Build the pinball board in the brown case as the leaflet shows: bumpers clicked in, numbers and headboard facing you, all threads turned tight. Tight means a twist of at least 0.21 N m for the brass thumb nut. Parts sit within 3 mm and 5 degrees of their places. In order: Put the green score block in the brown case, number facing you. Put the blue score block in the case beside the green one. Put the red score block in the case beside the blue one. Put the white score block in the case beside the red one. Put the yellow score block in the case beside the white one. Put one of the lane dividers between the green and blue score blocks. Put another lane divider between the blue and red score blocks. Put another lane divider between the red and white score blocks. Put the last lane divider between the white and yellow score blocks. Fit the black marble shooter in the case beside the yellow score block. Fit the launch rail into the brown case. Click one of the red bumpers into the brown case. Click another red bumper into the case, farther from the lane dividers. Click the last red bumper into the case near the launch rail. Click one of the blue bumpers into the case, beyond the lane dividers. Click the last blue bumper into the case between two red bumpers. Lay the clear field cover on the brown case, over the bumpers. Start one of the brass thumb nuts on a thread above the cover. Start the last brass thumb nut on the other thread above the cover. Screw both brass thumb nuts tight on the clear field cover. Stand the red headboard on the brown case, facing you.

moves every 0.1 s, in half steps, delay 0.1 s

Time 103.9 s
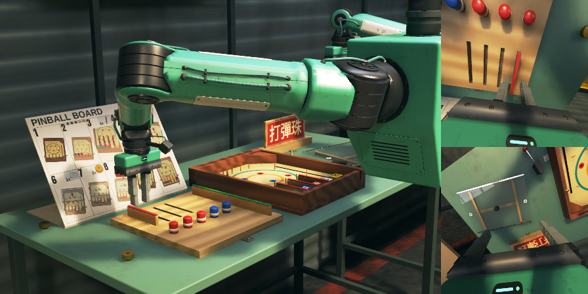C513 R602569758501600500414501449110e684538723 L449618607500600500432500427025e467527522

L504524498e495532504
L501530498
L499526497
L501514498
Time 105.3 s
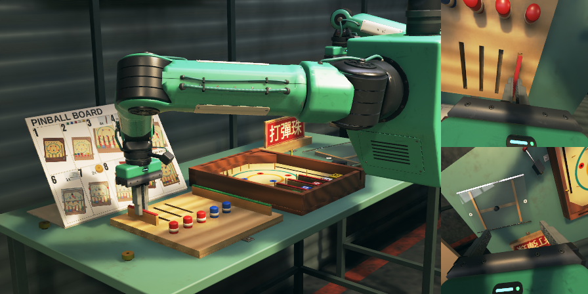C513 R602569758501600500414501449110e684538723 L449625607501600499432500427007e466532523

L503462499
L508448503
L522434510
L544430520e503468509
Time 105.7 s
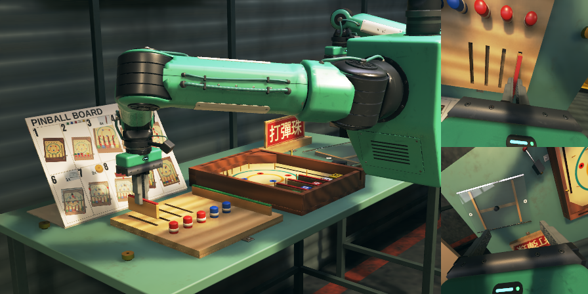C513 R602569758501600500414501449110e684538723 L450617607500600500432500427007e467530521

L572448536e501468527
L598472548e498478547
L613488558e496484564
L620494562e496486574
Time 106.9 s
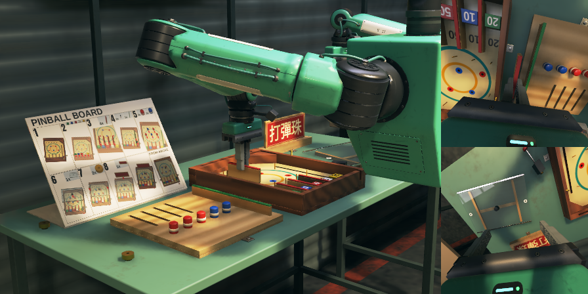C513 R602569758501600500414501449110e684538723 L517607643500600499432500427007e472518565

L621498560e550500610
L620498562e557504607
L620498562e565508605
L618498561e571508600
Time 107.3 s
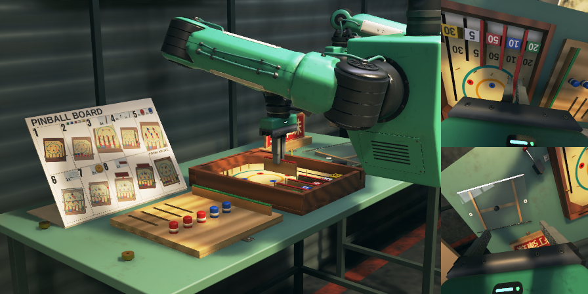C513 R602569758501600500414501449110e684538723 L543607656501600499432500427007e483518588

L616498560e577508594
L611500557
L592500546
L569504534
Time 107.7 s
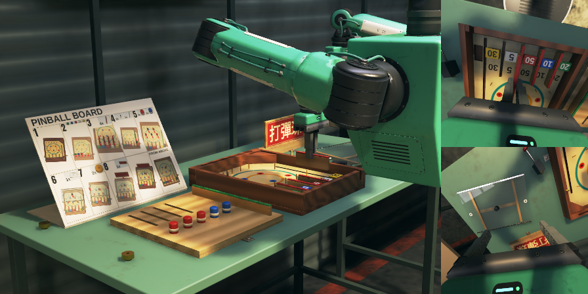C513 R602569758501600500414501449110e684538723 L567607669501600499432500427007e499520609

L538516518
L516530505
L503530499
L501520498
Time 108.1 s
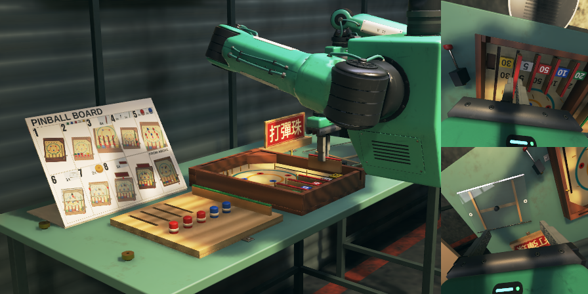C513 R602569758501600500414501449110e684538723 L574611673501600499432500427007e506524616

L499508497
hold
L499498497
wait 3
L501498496
hold
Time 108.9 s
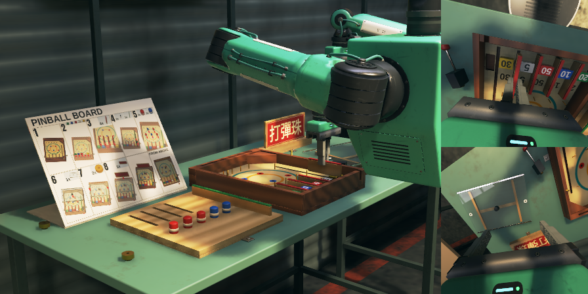C513 R602569758501600500414501449110e684538723 L574613673501600499432500427007e507526616

hold
hold
L499498497
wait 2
L501504496
L502514494e503502502
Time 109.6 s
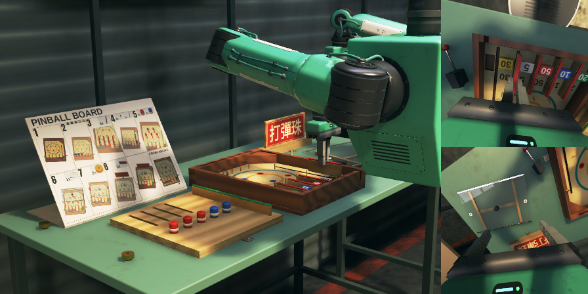C513 R602569758501600500414501449110e684538723 L574614673501600499432500427007e506525616

L503526495e507510507
L501534498
L499532497
L499526497
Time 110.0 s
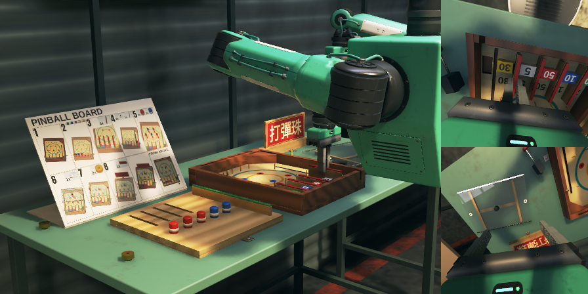C513 R602569758501600500414501449110e684538723 L575620672501600499432500427007e507527617

L501516498
L499512497502500501500
L499506497
hold
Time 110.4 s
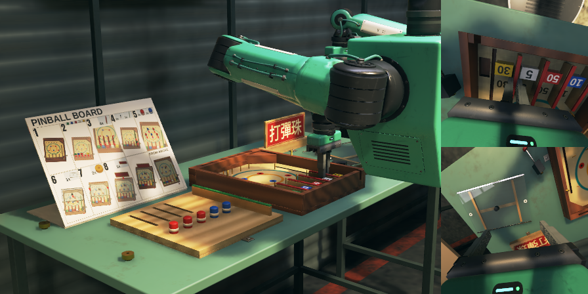C513 R602569758501600500414501449110e684538723 L575623672501600500432501427007e508530618

hold
R498502492500504500500 L499500497500500500511
R497512483500508500500
R493534467500520500500 L499490497
R492558447500530500460 L499474497
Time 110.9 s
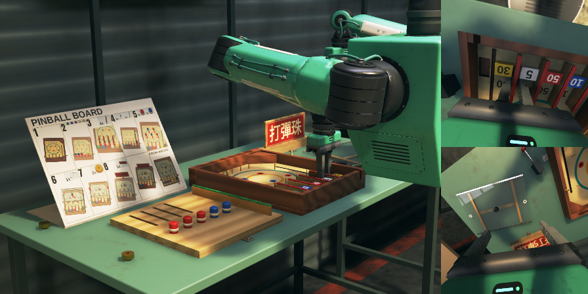C513 R601570757501600500413501451110e684538723 L575623672501600500432501427018e508530618

R487578422500544500460 L497446493
R482590404500556500464 L489424488
R480594393500562500500 L468424472e468452465
R480594389499564502500 L445440456e452456449
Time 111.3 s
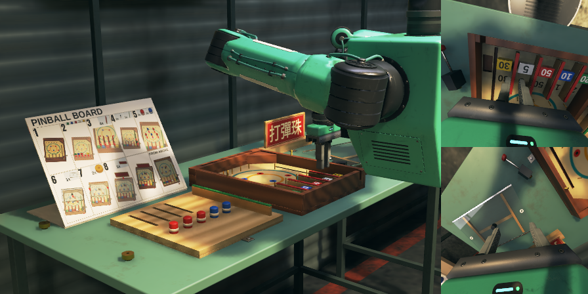C513 R599586743501600500402501479062e688542722 L574614672501600500432501427018e505525615

R479594390499564502500 L419464437e434470430
R479594397499560502500 L403486426e422484415
R482588414500550500500 L393498419e421492405
R488576435500538500500 L394500418e426494398
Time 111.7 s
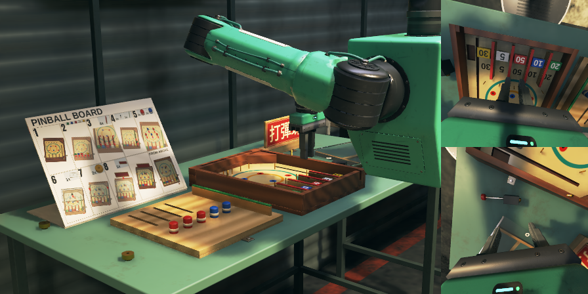C513 R595606720501600500403501524062e687547722 L558605660501600500432501427018e492518601

R493552457499524502500 L394498418e431496390
R497528476499514502500 L394498418e439498385
R500510488 L394498418e447502381
L392500417e454504377
